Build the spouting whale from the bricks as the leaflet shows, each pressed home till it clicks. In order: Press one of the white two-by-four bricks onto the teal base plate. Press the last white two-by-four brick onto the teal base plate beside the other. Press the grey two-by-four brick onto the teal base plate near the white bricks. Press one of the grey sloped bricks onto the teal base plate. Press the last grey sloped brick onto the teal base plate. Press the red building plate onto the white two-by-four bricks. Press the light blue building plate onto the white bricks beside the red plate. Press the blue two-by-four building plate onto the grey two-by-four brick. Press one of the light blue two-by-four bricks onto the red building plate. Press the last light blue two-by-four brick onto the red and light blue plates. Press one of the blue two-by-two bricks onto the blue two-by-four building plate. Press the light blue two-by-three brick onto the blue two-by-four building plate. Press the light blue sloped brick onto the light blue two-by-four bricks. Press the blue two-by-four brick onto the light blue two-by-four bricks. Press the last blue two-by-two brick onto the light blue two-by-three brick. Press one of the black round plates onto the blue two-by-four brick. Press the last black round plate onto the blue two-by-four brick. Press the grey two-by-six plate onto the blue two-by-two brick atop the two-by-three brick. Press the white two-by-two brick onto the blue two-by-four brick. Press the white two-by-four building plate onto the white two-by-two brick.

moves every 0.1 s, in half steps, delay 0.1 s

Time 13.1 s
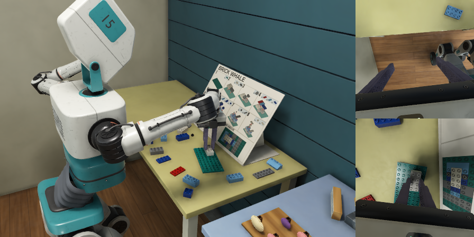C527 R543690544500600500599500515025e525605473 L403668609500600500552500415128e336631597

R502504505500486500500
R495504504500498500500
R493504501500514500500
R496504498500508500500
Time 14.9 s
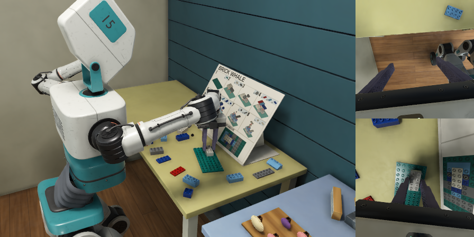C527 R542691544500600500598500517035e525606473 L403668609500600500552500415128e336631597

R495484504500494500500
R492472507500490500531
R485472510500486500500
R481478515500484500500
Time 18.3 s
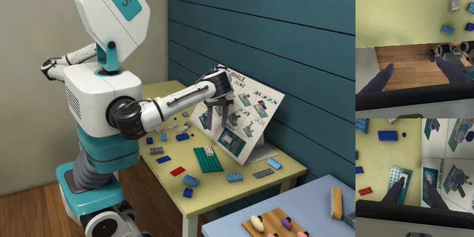C527 R549669560500600500595500533062e537587489 L411652616500600500556500417128e342616600

R499500502 L499500502 B500500560
R499498502 L498500499 B500500563
B500500560
L500500500 B500500551
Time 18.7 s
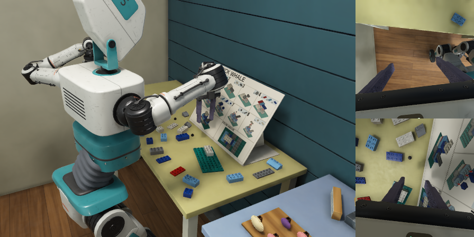C527 R535669581500600500587500549062e536587510 L389652612500600500570500428128e324616582

B500500537
B501500520
R503502499 L503500499
R504502497 L504500500
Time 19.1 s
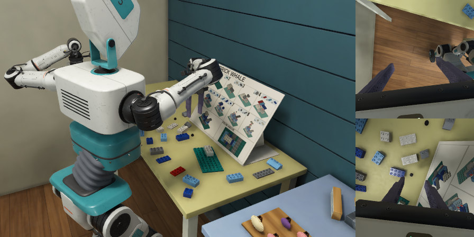C527 R526669591500600500582500557062e534587518 L378652608500600500576500435128e318616574

hold
hold
hold
hold
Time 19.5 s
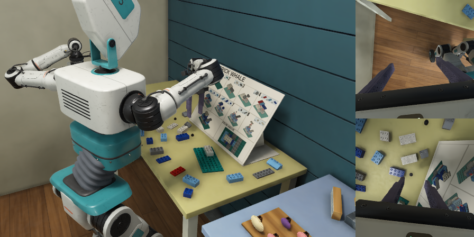C527 R527669591500600500582500557062e535587518 L378652608500600500576500435128e318616575

hold
R486516504500490500500
R471534512500476500500
R457552518500464500500
R450562521500458500500
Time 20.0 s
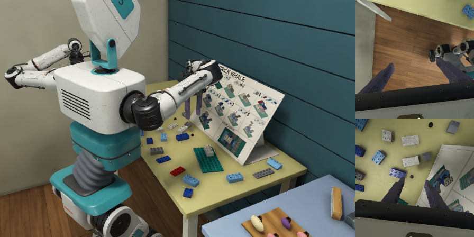C527 R522674592500600500574500567062e533591521 L378652608500600500576500435128e318616575

R457558518500462500500
R470542514500472500500
R486522506500486500500
hold
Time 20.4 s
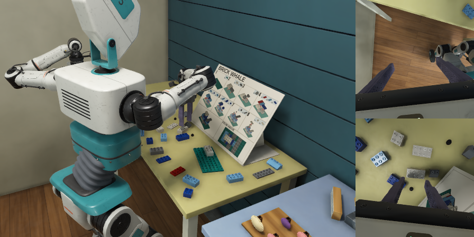C527 R514685596500600499555501583062e529597525 L378652608500600500576500435128e318616575

hold
R500500500502500501500
hold
hold
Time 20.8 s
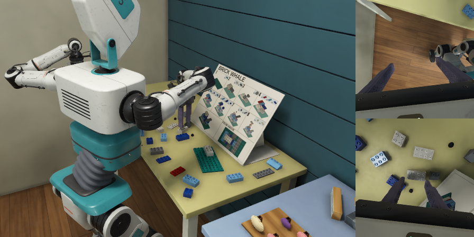C527 R514686596500600500555500584062e529597525 L378652608500600500576500435128e318616575

R496512507
R491526513
R490534511
R495530506
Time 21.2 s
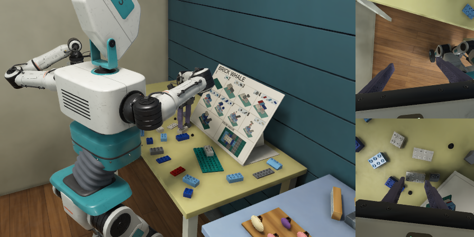C527 R513690598500600500555500584062e527601527 L378652608500600500576500435128e318616575

R499520502
hold
R500500500
R500500500501500498460
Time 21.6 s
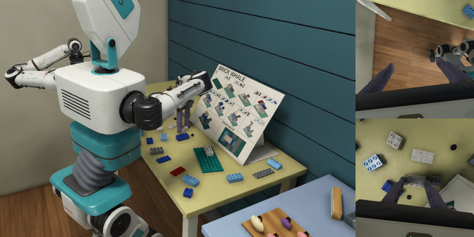C527 R512693598500600500555500584062e526602528 L378652608500600500576500435128e318616575

R500500500500500500460
R500500500500500500460
hold
R500502500500500500490
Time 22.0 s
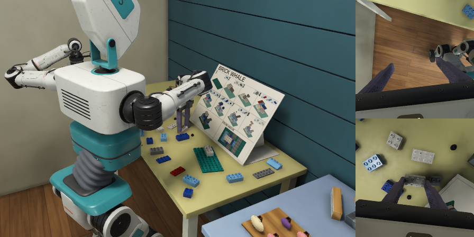C527 R512693598500600500555500584057e526602528 L378652608500600500576500435128e318616575

R500502500500500500490
R500502500500500500490
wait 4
R503476495500492500500
R507452483500484500500
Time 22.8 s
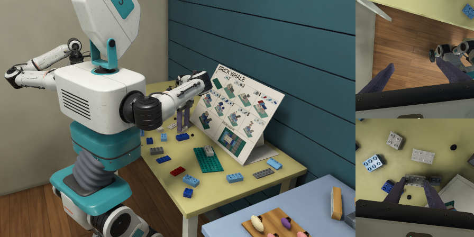C527 R512691598500600500553500585057e527601527 L378652608500600500576500435128e318616575

R519442451500476500500
R532448417498466499500
R542464398497460501500e568454414
R542480389497460501500
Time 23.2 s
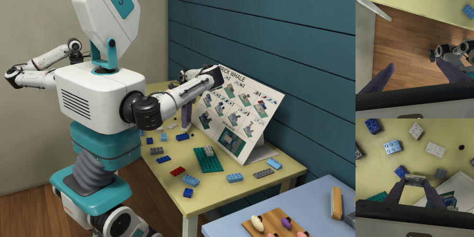C527 R520680579501600501528499596057e540591513 L378652608500600500576500435128e318616575

R543492385497460501500
R545500384497460501500
R544508385497460501500
R542514391497462501500e533502398
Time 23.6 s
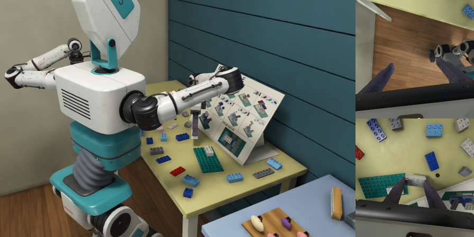C527 R530680554500600501498499600057e552588489 L378652608500600500576500435128e318616575

R534518414497470501500e520506423
R524520442498478499500e512508447
R511514470498488499500
hold
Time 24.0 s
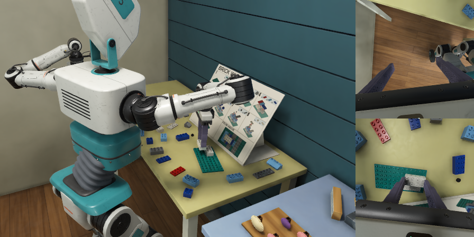C527 R534683544500600500484500599057e555590476 L378652608500600500576500435128e318616575

hold
hold
R501506498
R501514498
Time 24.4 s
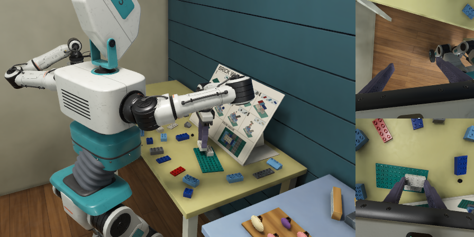C527 R534683543500600500484500599057e556590476 L378652608500600500576500435128e318616575

R501524498
R500530500
R502524501
R504514502
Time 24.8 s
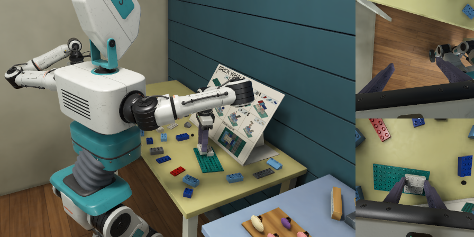C527 R534689543500600500484500599057e556592478 L378652608500600500576500435128e318616575

R504510502502500501500
R502508501
R502504501
R501502503
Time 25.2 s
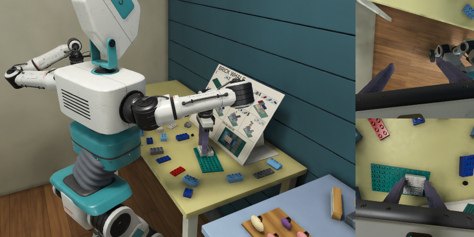C527 R535690544500600500484500599057e556593478 L378652608500600500576500435128e318616575

R501504498
R501504494
hold
R500508500
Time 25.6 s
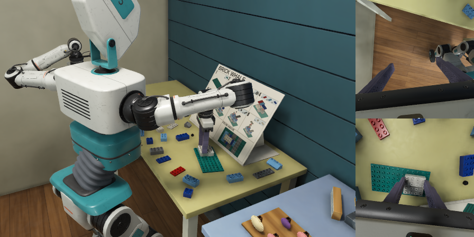C527 R535690543500600501484499599057e556593477 L378652608500600500576500435128e318616575

R499520502
R499534502
R499540497
R499546497
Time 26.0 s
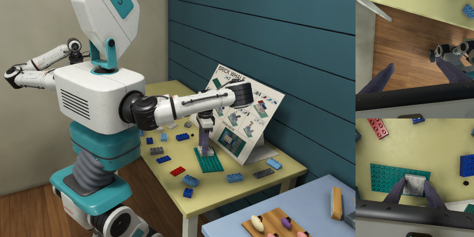C527 R535691544500600500484500599057e556594478 L378652607500600500576500435128e318616575

R500548496
hold
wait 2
R500526496499500502500
R497506496499500502510
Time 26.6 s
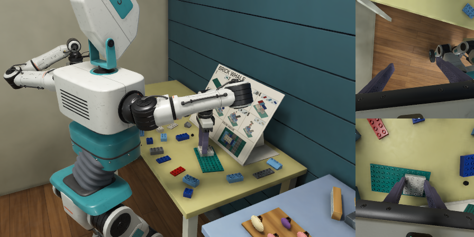C527 R535691544500600500484500599057e556594478 L378653607500600500576500435128e318616575

R497500496499500502506
hold
hold
hold
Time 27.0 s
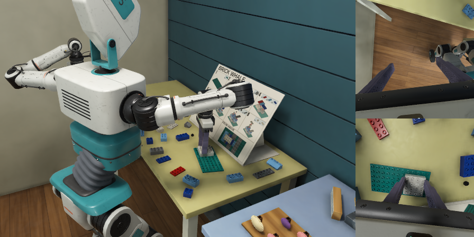C527 R535691544500600500484500599062e556594478 L378652608500600500576500435128e318616575

hold
R500498500
R495482502500498500500e496484503
R483464502
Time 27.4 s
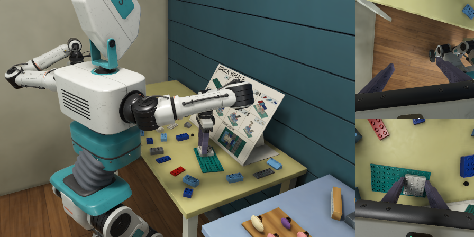C527 R534689544499600500483500599063e556593478 L378652608500600500576500435128e318616575

R451462503500498500500
R418468505500496500467
R400480506498496499500
R394490508500496500500
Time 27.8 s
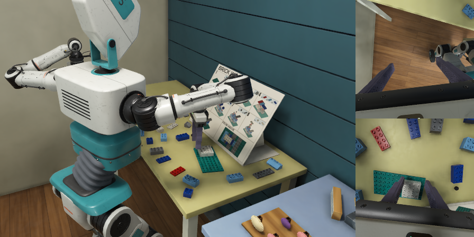C527 R522683544500600500481500598063e554588484 L378652608500600500576500435128e318616575

R392498509500496500500e478486568
R393502507499496502500e469488576
R395506506499496502500
R401510507501496503500
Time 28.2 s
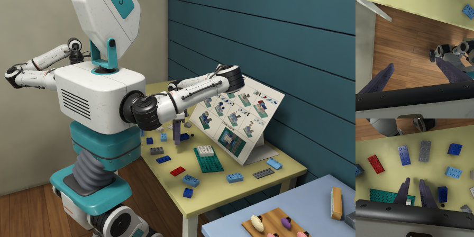C527 R495683546501600499478501598030e547586501 L378652608500600500576500435128e318616575

R423514505501496503500
R449516503
R476512503
hold
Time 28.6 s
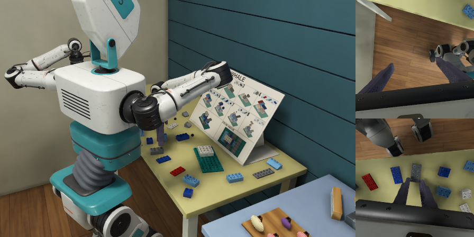C527 R483685546500600499476501597030e541588510 L378652608500600500576500435128e318616575

R500500500
hold
R498502499
R493514496500498500500
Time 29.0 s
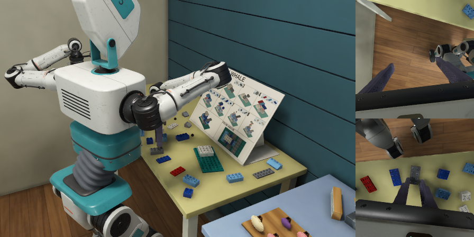C527 R483685546500600500476500597030e541588510 L378652608500600500576500435128e318616575

R488526493
R489532494
R493532496501500498500
R498520499
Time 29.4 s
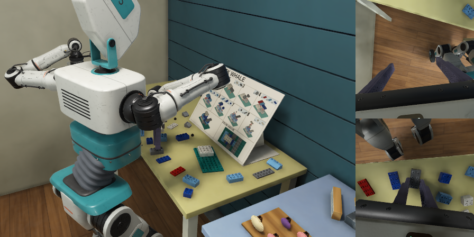C527 R481691545500600500476500597030e540591513 L378652608500600500576500435128e318616575

hold
hold
R500500500500500500471
R500502500
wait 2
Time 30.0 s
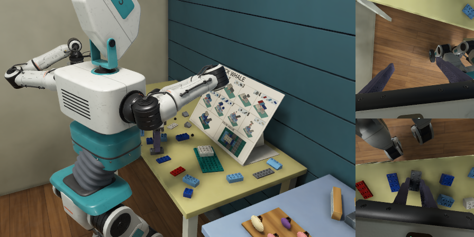C527 R480693545500600500476500597025e540592514 L378652608500600500576500435128e318616575

hold
hold
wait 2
R506486497500510500500e502486492
R516468495500522500500e509472478
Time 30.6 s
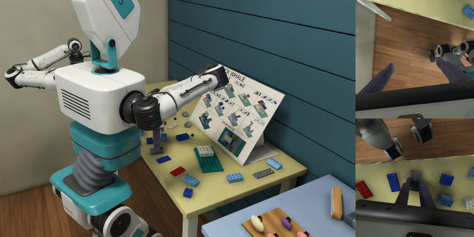C527 R481692545501600500478500598025e540591513 L378652608500600500576500435128e318616575

R540462489500538500500
R564468482499552502500
R580476477499560502500
R585482475498564499500
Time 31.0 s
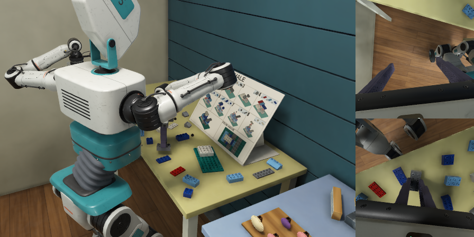C527 R494684542499600500515500599025e548586499 L378652608500600500576500435128e318616575

R585486475499564497500
R585490475499564497500e523492422
R587492476498564499500e518494423
R587494476498564499500
